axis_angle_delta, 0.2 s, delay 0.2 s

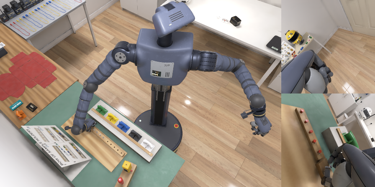R 293 -488 25, 0 21 -98, -100 -1 0, 7, tips 18 31 107, 18 62 108, 6 44 74, -10 40 66, -22 39 59. L 302 565 343, 1 0 -100, -75 -67 0, 0, tips 21 -44 80, 18 -47 124, 6 -44 74, -10 -40 66, -22 -38 60. Base. Camera 836 36 1444, -53 -12 -84, -17 98 -3

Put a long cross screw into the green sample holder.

right position: 0.0 0.0 0.0; gripper: 0.0; thumb: 0.0 0.5 0.0; index: 0.1 -0.9 0.1; middle: 0.0 0.0 0.0; ring: 0.0 0.0 -0.1; little: 0.0 0.0 0.0
left position: 0.0 0.0 0.0; thumb: 0.1 0.0 0.0; index: -0.1 -0.2 0.1; middle: 0.0 0.0 0.0; ring: 0.0 0.1 0.0; little: 0.0 0.0 0.0
base: 0.0 0.0 0.0
